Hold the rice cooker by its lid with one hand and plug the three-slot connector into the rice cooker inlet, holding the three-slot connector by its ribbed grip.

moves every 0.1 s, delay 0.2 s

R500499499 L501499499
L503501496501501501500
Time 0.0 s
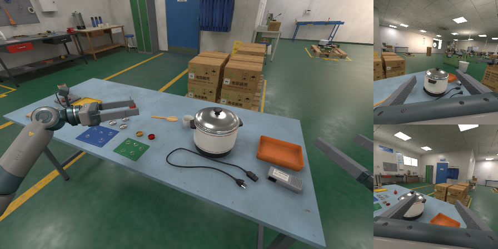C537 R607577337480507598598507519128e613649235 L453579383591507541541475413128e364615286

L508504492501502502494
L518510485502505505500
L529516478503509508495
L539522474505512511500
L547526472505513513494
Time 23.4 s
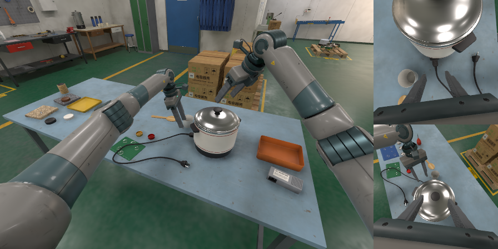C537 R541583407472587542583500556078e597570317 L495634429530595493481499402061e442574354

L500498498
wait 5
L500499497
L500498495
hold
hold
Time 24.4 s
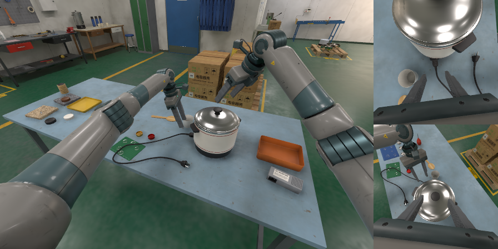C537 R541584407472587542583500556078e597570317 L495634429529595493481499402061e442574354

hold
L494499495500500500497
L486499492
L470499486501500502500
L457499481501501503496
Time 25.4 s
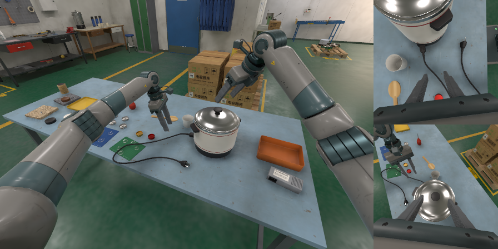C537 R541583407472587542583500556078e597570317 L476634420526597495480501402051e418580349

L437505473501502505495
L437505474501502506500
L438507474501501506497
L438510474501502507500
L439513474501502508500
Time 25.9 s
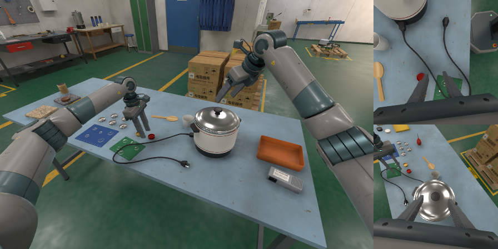C537 R542583407472587542583500556078e597570317 L445637408517599497478501403043e393582338

L443517476502503509500
L449519480502502509497
L462517485502502508500
L475513490501501507500
L488507494
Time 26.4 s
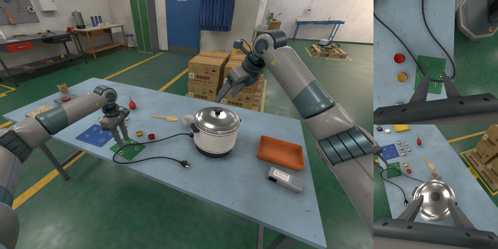C537 R542583407472587542583500556078e597570317 L420645398505600499475501403040e375581325

hold
hold
L500499498
hold
L501499499500501500500
L501500499500503500500
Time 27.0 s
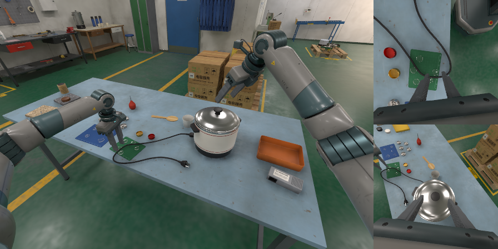C537 R542584407472587542583500556078e597570317 L415647396500600500474500403040e372581322

L501502499500505500497
L501507499501508500500
L501512499501510500500
L501516499500510500500
L501518499500508500497
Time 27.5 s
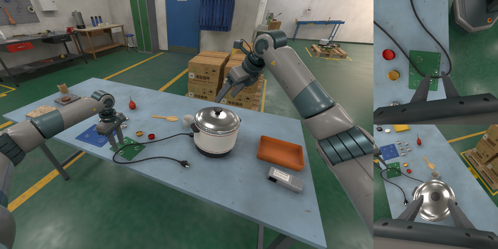C537 R542584407472587542583500556078e597570317 L415649396500600500469500405037e372581322

L501517500
L501516499
L501512499
L500508498
L500503499
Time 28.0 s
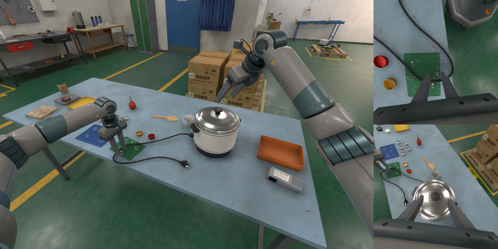C537 R542584407472587542583500556078e597570317 L415657396500600500459500409034e373584322

hold
hold
L501499499500500500497
hold
L500499499500500500497
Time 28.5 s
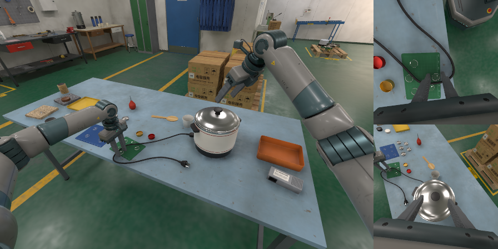C537 R542583407472587542583500556078e597570317 L415659396500600500459500409034e373585322

hold
L500499499500500500497
hold
L501499499500500500497
hold
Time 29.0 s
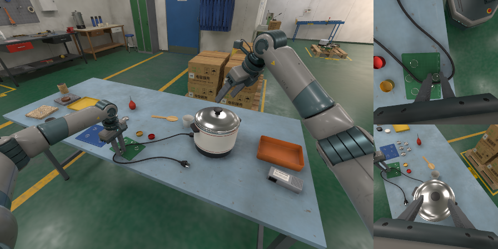C537 R542584407472587542583500556078e597570317 L415659396500600500459500409025e373585322

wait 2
L501497499500499500500
L502496499500498500500
L504495499500496500500
L506494499501493500500
L507495499501489500500
L507497499500485500500
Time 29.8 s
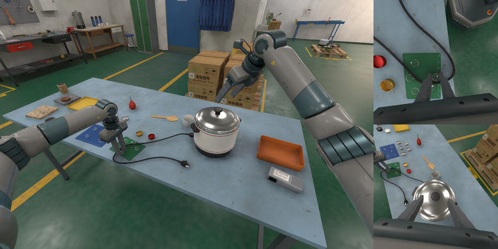C537 R542584407472587542583500556078e597570317 L415659396500600500460500408024e374585322

L506499499500481500500
L506499499500479500500
L506498499500478500500
L506498499500478500500
L506498499500478500500
